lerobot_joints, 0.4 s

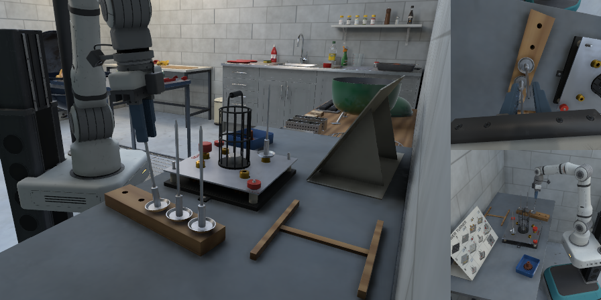R joints 53 8 104 5 67 -44, 352 -350 183, 8 4 -100, 18 98 5, 22. Torso joints 377. Base. Camera 565 -950 356, -9 94 -31, 99 10 1
{"j1.pos": 52.5, "j2.pos": 8.0, "j3.pos": 103.6, "j4.pos": 5.3, "j5.pos": 67.4, "j6.pos": -43.8, "grip.pos": 20, "t1.pos": 376.8, "forward.pos": 0.0, "left.pos": 0.0, "turn_left.pos": 0.0}

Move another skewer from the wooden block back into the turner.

{"j1.pos": 52.3, "j2.pos": 8.9, "j3.pos": 105.6, "j4.pos": 5.4, "j5.pos": 64.4, "j6.pos": -43.8, "grip.pos": 20, "t1.pos": 376.8, "forward.pos": 0.0, "left.pos": 0.0, "turn_left.pos": 0.0}
